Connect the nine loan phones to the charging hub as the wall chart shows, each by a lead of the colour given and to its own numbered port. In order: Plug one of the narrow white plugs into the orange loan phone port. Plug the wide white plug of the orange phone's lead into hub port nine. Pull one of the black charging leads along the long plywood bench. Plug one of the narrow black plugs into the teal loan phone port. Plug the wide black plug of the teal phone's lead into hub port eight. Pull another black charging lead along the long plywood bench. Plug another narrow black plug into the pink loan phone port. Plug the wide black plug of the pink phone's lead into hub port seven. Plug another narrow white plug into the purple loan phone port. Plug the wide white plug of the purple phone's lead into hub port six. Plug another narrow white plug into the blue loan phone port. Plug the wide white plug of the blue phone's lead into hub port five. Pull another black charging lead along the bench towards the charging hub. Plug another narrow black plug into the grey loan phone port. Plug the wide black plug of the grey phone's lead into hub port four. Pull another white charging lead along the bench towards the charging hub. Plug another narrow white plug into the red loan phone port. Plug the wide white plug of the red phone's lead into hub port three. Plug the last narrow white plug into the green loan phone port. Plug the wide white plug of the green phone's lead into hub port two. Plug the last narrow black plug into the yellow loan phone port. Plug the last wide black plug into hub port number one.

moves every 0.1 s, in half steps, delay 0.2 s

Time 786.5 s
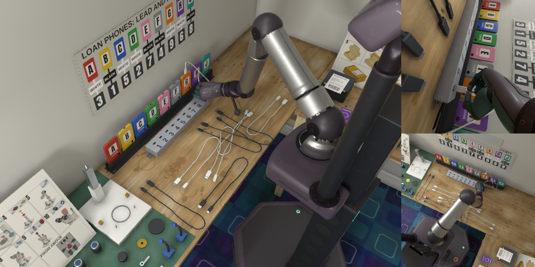C550 R503779544457550575411489456000t517536605i519554607m507545565r490542558l478542552e558669499

R502498500t500497500i499506500m499499505r500499503
Ri500501500r500500502l500500502
Ri500499500
Rl500500502
hold
R502496500
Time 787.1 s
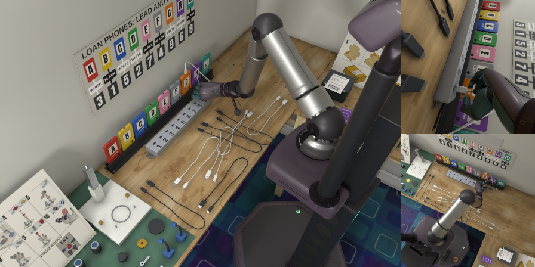C550 R503780544457550575411490456009t518530606i518565608m506543574r490540566l478540558e558669498

R502494498l500499501
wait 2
Rl501500500
hold
R502498500
hold
R504496497
R513490483t500501500i500499500
R524482465
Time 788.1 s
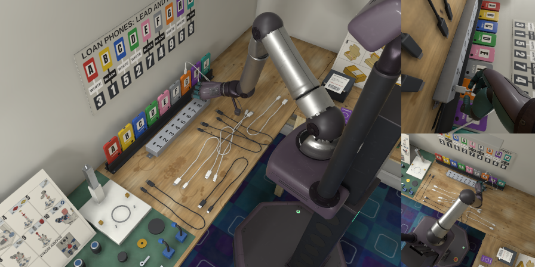C550 R503779544457550575411490456009t518530606i518565608m506543574r490540566l479539559e558668498

R540476441
R555474424498494498500
R569476411490476492500
R578480406483454487500
R580486407478438480500
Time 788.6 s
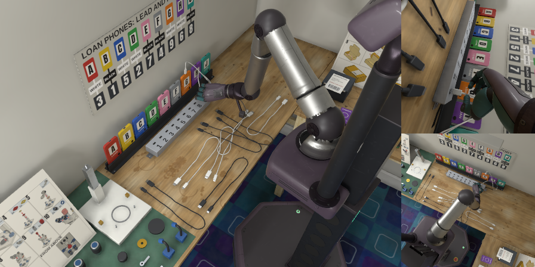C550 R509776536456550575411490455008t518531606i518564608m506543574r490540566l479539559e560664496

R579492412477430476500
R576498418478428472500
R573502423479426467500
R572504427481426465500
R570506430485426462500
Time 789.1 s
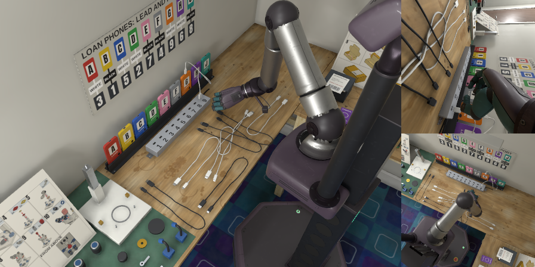C550 R523773517440564547434492426008t518531606i518564608m506543574r490540566l479539559e567655493

R567508434489426461500
R565508437493426463500
R561510437497426462500
R562512439501426461500
R560514440505426460500
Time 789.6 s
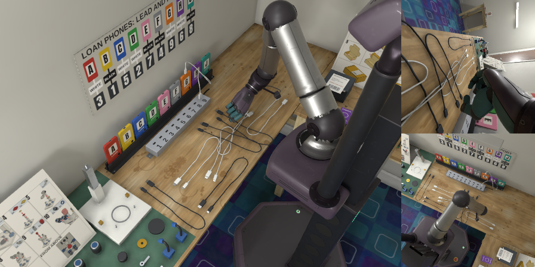C550 R536775501443582509477495403008t518531606i518564608m506543574r490540566l479539559e563653488

R558514440507426462500
R558516442511426463500
R558518442516426464500
R556522442520426466500
R555524445522426467500e428508400
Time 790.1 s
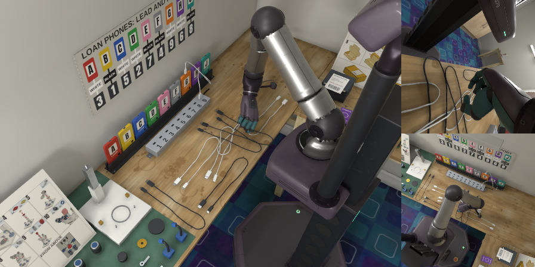C550 R549779488467594488527497404008t518531606i518564608m506543574r490540566l479539559e553652478

R553530445525426471500e412522372
R551536449526428475500e404540351
R543542457523444481500e414554368
R535544469516462487500e431558403
R521534484509480494500e457544445
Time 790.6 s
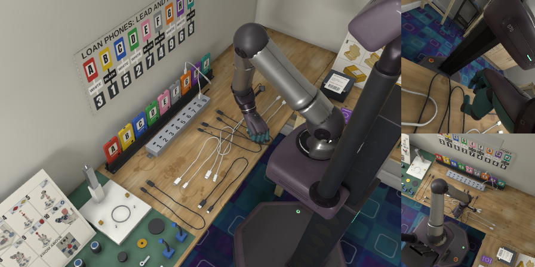C550 R561784476494600493570500429008t518531606i518564608m506543574r490540566l479539559e538655458

hold
R506506499
hold
hold
hold
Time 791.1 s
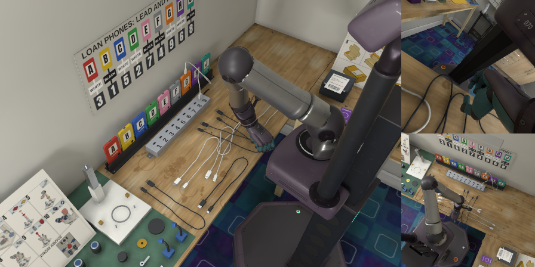C550 R565791473500600500581500442008t518531606i518564608m506543574r490540566l479539559e529662445

R502514500
R504526501
R504532501
R502528502500500500500
R502522502
R502516500
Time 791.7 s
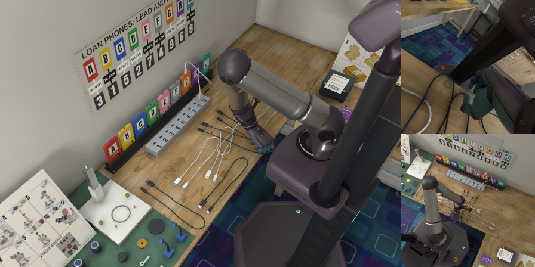C550 R566794473500600500581500442008t518531606i518564608m506543574r490540566l479539559e527665446

hold
hold
R502502502
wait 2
Rt500499501
R502500500t500504501
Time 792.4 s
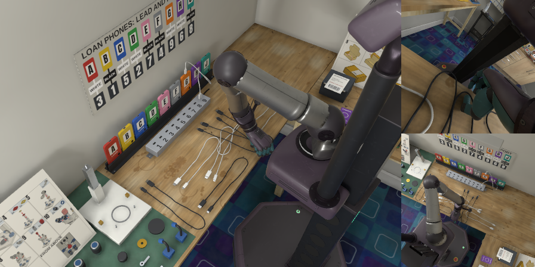C550 R566797473500600500581500442008t518531606i518564608m506543574r490540566l479539559e526668448

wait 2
Rt500502500
hold
Rt500498500
Rt500501498i501494497m500500499r500500499l500500499
Rt501506496i502490495m501500497r500500497l500500497
Rt501510495i502487494
Rm500500497r500500497l501500497
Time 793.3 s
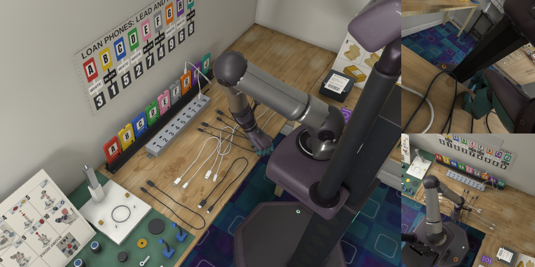C550 R566797473500600500581500442004t518534606i518564608m506543574r490540566l479539559e526668448

Ri502488494m500500497r500500497l501501498
Rt500502500m500500497l501501498
Rt500502500i502489494m500500497r500500497l500500498
Rt500502500i502488494m500500497l500500498
R497496507t501503500i503487494m500500497r500501497l500500498
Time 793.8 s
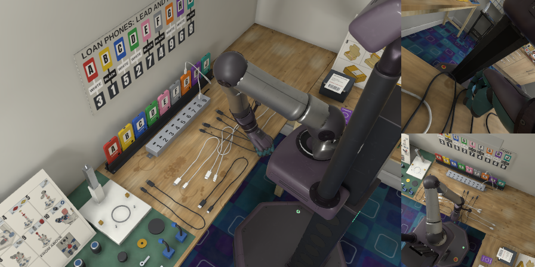C550 R567797472500600499581499442000t518544601i518560607m507543569r490540561l479540555e526668448

R495492507t501503499m500500497r500501497l500501498
R495484507t500504499i502486493
R497476507i500486492m500501498r500501498l500501499
R500476502t500506498i501487493l500501499
Rm500501499r500501499
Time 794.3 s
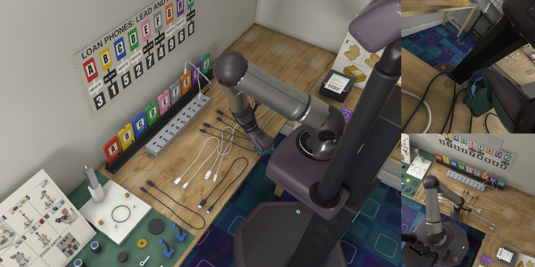C550 R566796472500600500581500442000t519545602i520557608m507543564r490541557l478541552e526667448

Rt501507497r500502499
R502496500t501508497i503487492
hold
Rt501508496
Rt501509496i503487491
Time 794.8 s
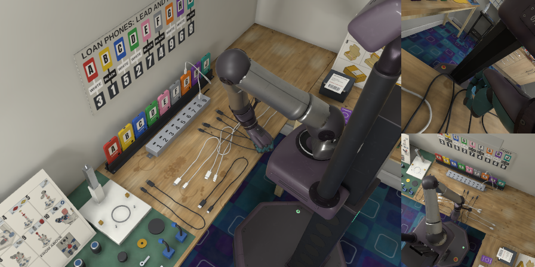C550 R566793473500600500581500442000t518544603i518556609m507545563r490543556l478542551e527665446

R502496500
R502478500
R502454502
R500428502e527452452
R498410502e535444440
R494402503e540444433
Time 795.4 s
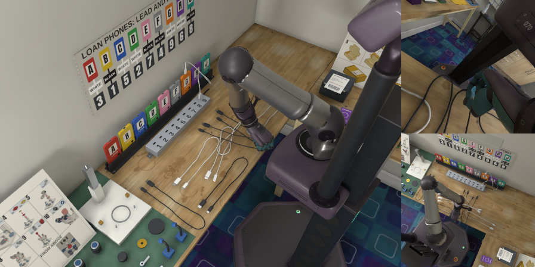C550 R566789473500600500581500442000t518544604i518556609m507545563r490543556l478542551e529662445

R493398503e542448431
R489398504e547450436
R487398507e545458436
R483398507e542464441
R481398510e535476440
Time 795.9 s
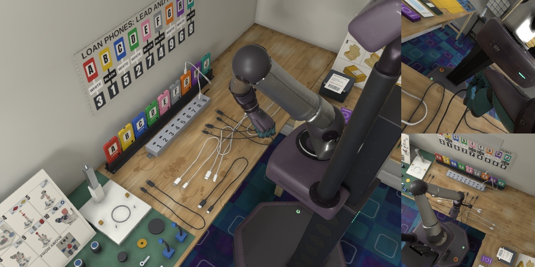C550 R564769473500600500581500442000t518544604i518556609m507545563r490543556l478542551e537651432

R476400511e530482443
R472402514e532480457
R468402514e530482466
R467402517e518492468
R463404517e513496473
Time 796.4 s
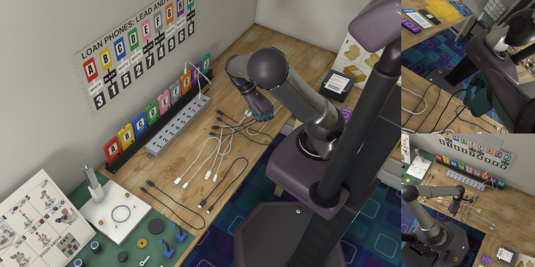C550 R559749476500600500581500442000t518544604i518556609m507545563r490543556l478542551e545645421

R461406518
R457412520i503487492
R457418520
R461428520t502510494i503487491
R468442516
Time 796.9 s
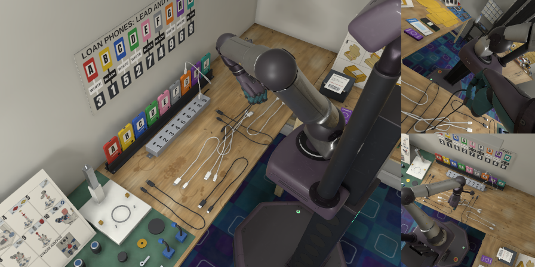C550 R551730479500600500581500442000t518543605i519555609m507545563r490543556l478542551e549643416

R480462510
hold
hold
hold
hold
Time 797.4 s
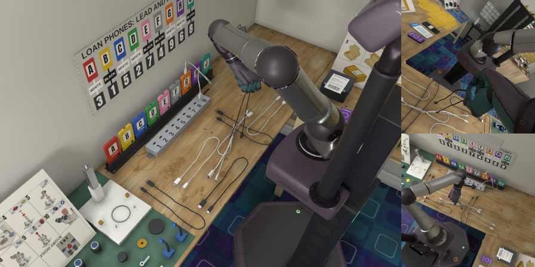C550 R545721482500600500581500442000t518543605i519555609m507545563r490543556l478542551e550642418

hold
hold
R504500501
hold
hold
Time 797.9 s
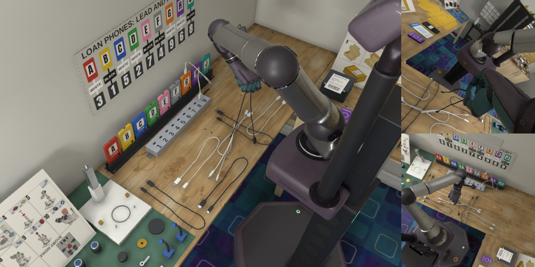C550 R545721482500600500581500442000t518543605i519555609m507545563r490543556l478542551e550642418

hold
hold
hold
hold
hold
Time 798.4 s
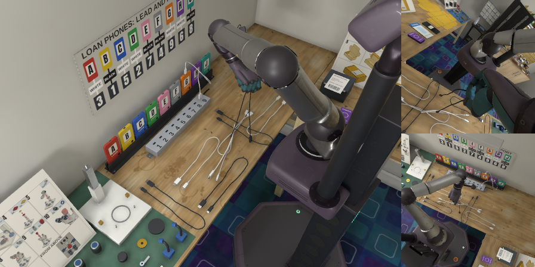C550 R545721482500600500581500442000t518543605i519555609m507545563r490543556l478542551e550642418

hold
hold
hold
hold
hold
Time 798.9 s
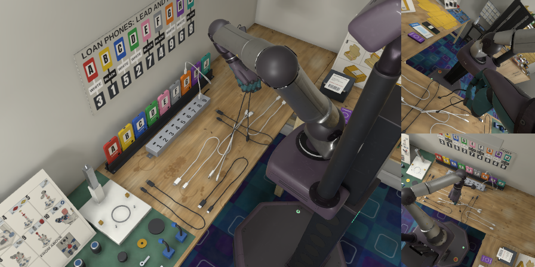C550 R545721482500600500581500442000t518543605i519555609m507545563r490543556l478542551e550642418

hold
hold
hold
hold
hold
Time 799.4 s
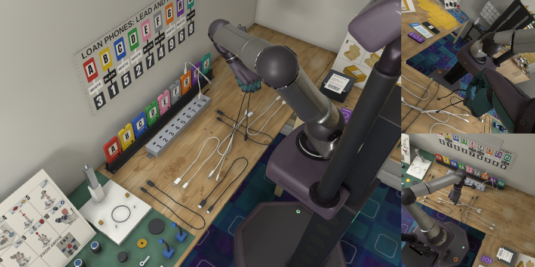C550 R545721482500600500581500442000t518543605i519555609m507545563r490543556l478542551e550642418

hold
hold
hold
hold
hold
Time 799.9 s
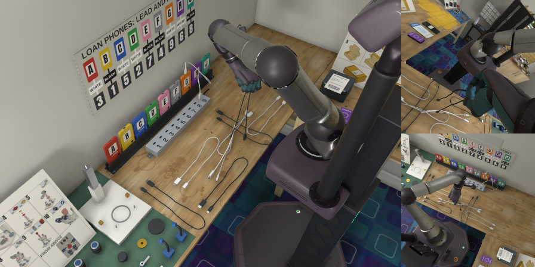C550 R545721482500600500581500442000t518543605i519555609m507545563r490543556l478542551e550642418

hold
hold
hold
hold
hold
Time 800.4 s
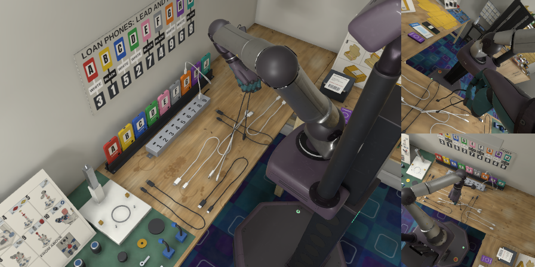C550 R545721482500600500581500442000t518543605i519555609m507545563r490543556l478542551e550642418

hold
R503492518
R503482536502500502500
R505474556503500504500
R505468566503500506500
R504466575503500507500
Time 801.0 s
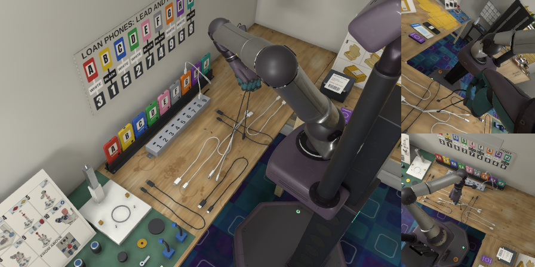C550 R545720484500600500581500442000t518543605i519555609m507545563r490543556l478542551e549642419

R505466578505500507500
R503468581507500507500
R505472580508500509500
R505474580508500511500
R506476582508500511500
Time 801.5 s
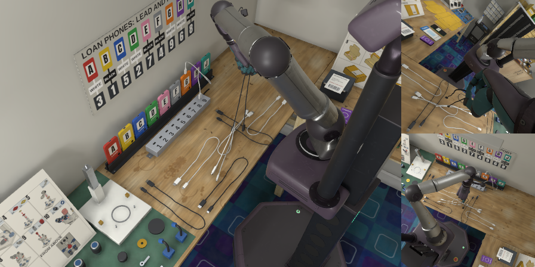C550 R545713499496600503581505442000t518543605i519555609m507545563r490543556l478542551e547642429

R504480583508500511500
R504484585509500513500
R504488585509500515500
R506492584511500514500
R506498584511500514500
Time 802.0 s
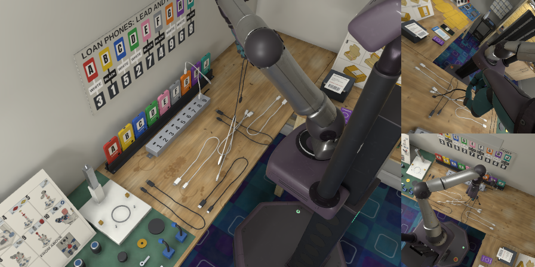C550 R545709516489599508580514442000t518543605i519555609m507545563r490543556l478542551e545644440

R504502585511500514500
R504508585511500514500
R504516583510500512500
R505524580509500513500
R505530578508500511500
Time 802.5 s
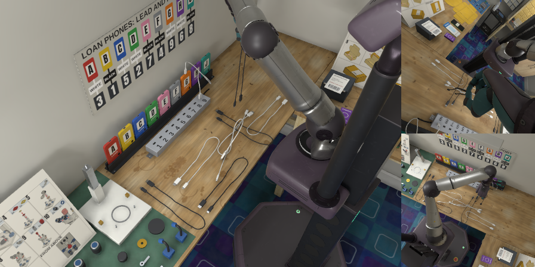C550 R545709533479597514578525443000t518543605i519555609m507545563r490543556l478542551e544647452

R505536577506500509500
R504542573505500505500
R505548566
R503552558
R503548546
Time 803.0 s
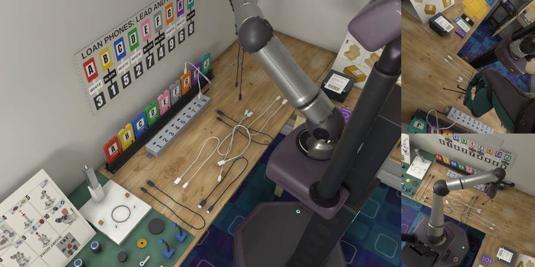C550 R545715550473594519576533445000t518543605i519555609m507545563r490543556l478542551e543653465

R502538534
R504524522
hold
hold
R502500500
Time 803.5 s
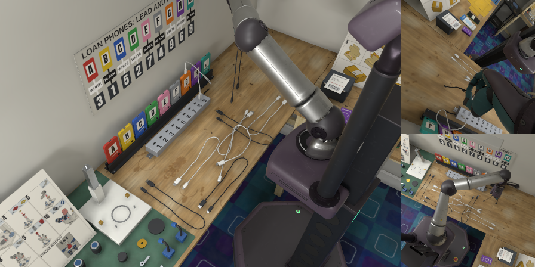C550 R545724559473594519576533445000t518543605i519555609m507545563r490543556l478542551e542659474

hold
hold
hold
R502498498
hold
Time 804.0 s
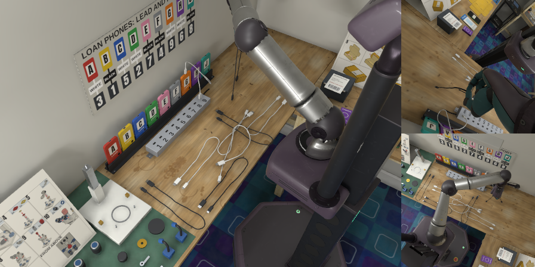C550 R545725560473594520576534445000t518543605i519555609m507545563r490543556l478542551e542660475

hold
R502498498
R511500492
R525502481
R547510467
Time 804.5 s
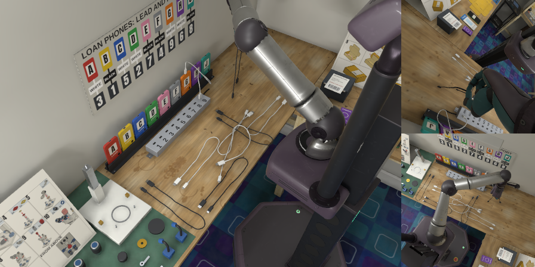C550 R545725560473594520576534445000t518543605i519555609m507545563r490543556l478542551e542660475

R564520453
R577532445e496478460
R584540441497500496500e480498461
R586548439495500493500e476510470
R584556439492500489500
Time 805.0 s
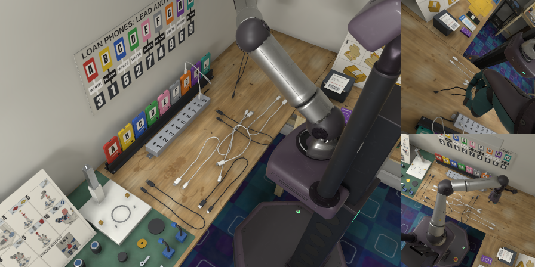C550 R554728553472594520576534445000t518543605i519555609m507545563r490543556l478542551e542655469

R582562441492500489500
R579568444491500487500e474526493
R577572446491500485500e463544499
R573576447491500485500e462550505
R570578450489500486500
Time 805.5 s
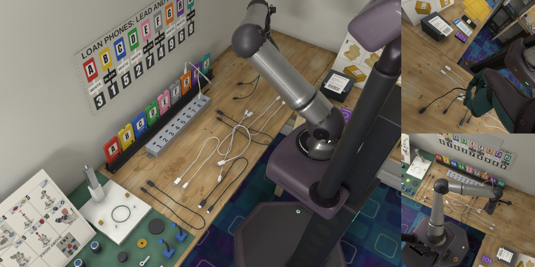C550 R571739541478596516578527444000t518543605i519555609m507545563r490543556l478542551e538657464

R566582453489500486500
R563588455489500486500
R559592458491500485500
R556596461491500485500
R552598464491500485500
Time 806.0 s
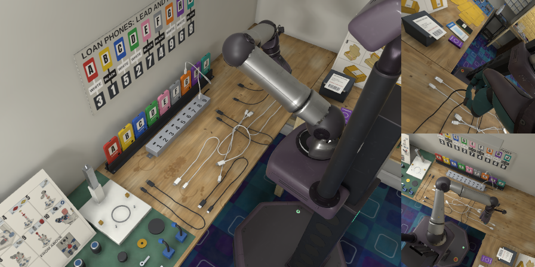C550 R585756531487599509580515442000t518543605i519555609m507545563r490543556l478542551e532667467

R547602467491500487500
R541606470492500489500
R536606475492500491500
R527602481495500493500
R520590488
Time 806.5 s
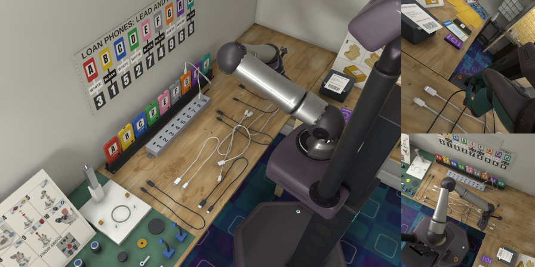C550 R595776524497600502581504442000t518543605i519555609m507545563r490543556l478542551e529680474

R513574491
R509552494
R504530497
hold
hold
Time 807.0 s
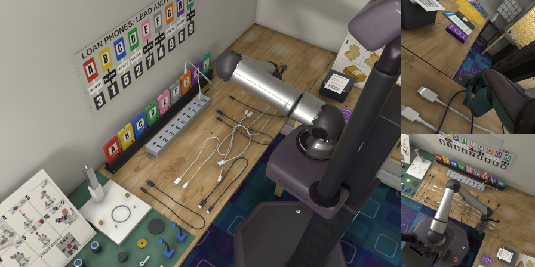C550 R599794521500600500581500442000t518543605i519555609m507545563r490543556l478542551e528692480

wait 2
Rt502509495i503488492m500500501r499500501l500500501
Rt500500498i501497495m500499505r499499502
Rt500490502i500506498m500500507r500498505l501498504
Rt500487502i499510499m500500509r500497508l501497507
Rt500487502i499510501m500500507
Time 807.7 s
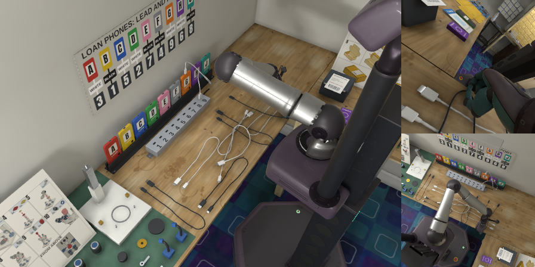C550 R599796521500600500581500442000t518542605i519555608m507544566r490543557l478542552e528693480

Rt500494500m500499504r500499505
Ri500501500l500500502
hold
R502496498
R502494500
R502484500
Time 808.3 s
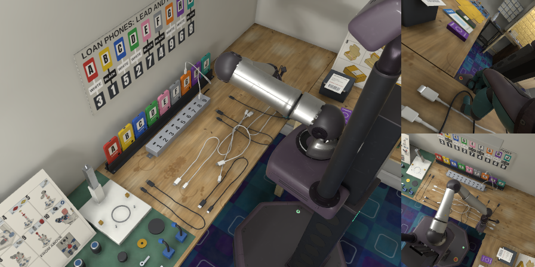C550 R599796521500600500581500442009t518529606i518565608m507543574r490540566l478539559e528693480

R502470500
R502454500
R502440500
R502444498
R502462498
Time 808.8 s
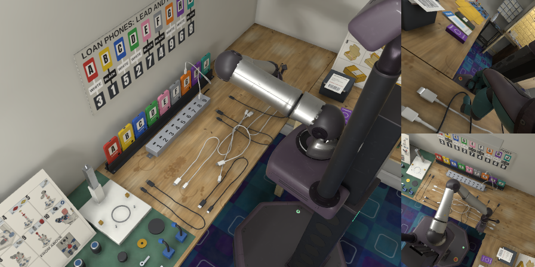C550 R599792521500600500581500442009t518529606i518565608m507543574r490540566l478539559e528690479

R502482498
hold
hold
hold
R487486507503494506500t500499500i500501500
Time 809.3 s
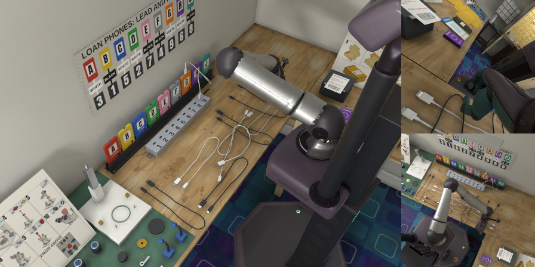C550 R599785521500600500581500442009t518529606i518565608m507543574r490540566l478539559e528685477

R470474516506484511500
R446466527510464519500
R429468534513444524500
R414474541511430526500
R405478547509422527500
R400482550504418522500
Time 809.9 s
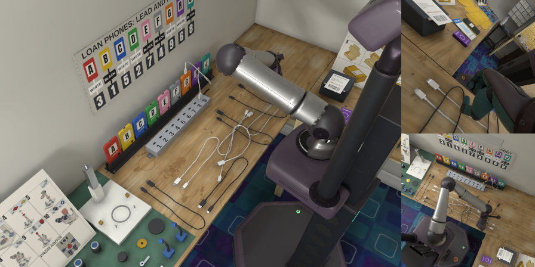C550 R592780524491600503589509456010t518528606i518566608m507543574r490540566l478539559e529678471

R396486553503416514500e501474465
R394490553501416506500e485500462
R394494553502416498500e476516462
R396498553504416489500e465536456
R398502550509416484500e460546453
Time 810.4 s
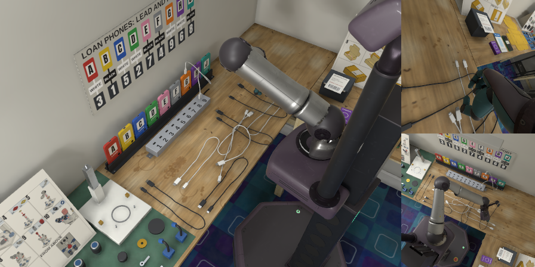C550 R571777534477597497597523511010t518528606i518566608m507543574r490540566l478539559e530668463

R401510547514418479500e453564444
R407518544518422478500e457566447
R422534537519436480500e464568460
R441544530517454484500e473562475
R465536517513474491500
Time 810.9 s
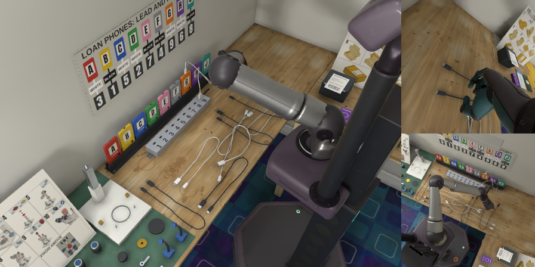C550 R551778545492599493576511564010t518528606i518566608m507543574r490540566l478539559e522678454

R485522507
R496508503504496499500
hold
hold
hold
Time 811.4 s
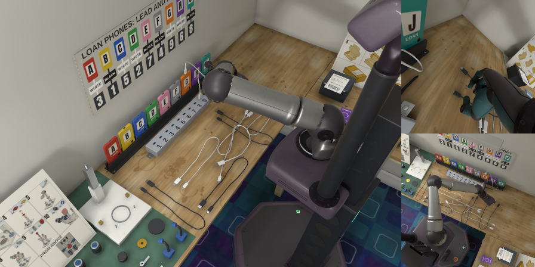C550 R543784549500600500561500579010t518528606i518566608m507543574r490540566l478539559e518686450

hold
R504522501500506500500
R505544503500512500500
R505556503
R505548503
R504538501
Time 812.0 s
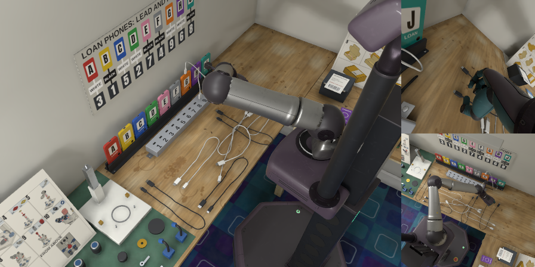C550 R543787549500600500563500578010t518528606i518566608m507543574r490540566l478539559e518689451

R504530499
R502526500
R500520500
R502512500
hold
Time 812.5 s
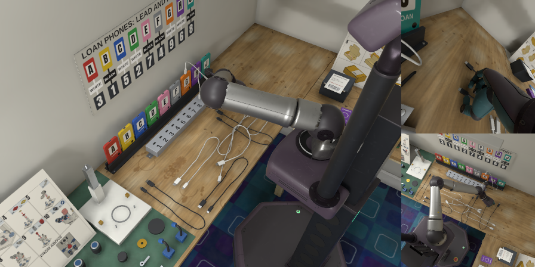C550 R543795549501600500565499576010t518528606i518566608m507543574r490540566l478539559e517696453

hold
Ri499500500
hold
Rt500505500i500495500
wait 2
Ri501496500
